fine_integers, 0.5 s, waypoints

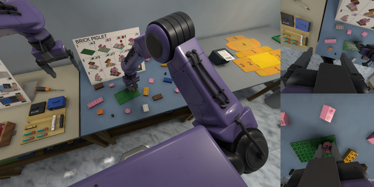R 537 -141 29, 0 0 -100, 14 -99 0, 30. L 561 146 282, 0 0 -100, 0 -100 0, 94. Base. Camera 114 -27 637, 50 -21 -84, -38 -92 0
53749,-14067,2902,-31308,-2218,-65,2972,56052,14593,28235,-31414,-4,-5,9400,0,0,0

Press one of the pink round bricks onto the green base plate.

53660,-14018,1729,-31303,-2217,-71,2014,56043,14604,28232,-31415,-3,-5,9400,0,0,0
